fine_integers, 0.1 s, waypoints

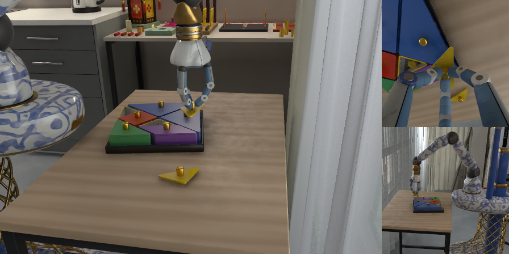R 518 70 109, 1 0 -100, 70 -72 0, 9, tips 0 -13 146, 11 6 146, -11 6 146. Base. Camera 698 -759 409, -20 90 -40, 98 20 -3
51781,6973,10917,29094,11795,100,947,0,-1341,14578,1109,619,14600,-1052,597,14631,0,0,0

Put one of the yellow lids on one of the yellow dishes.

50985,7026,10870,29606,10403,-2,0,0,-274,14066,-324,-186,13713,423,-255,13732,33,15,0
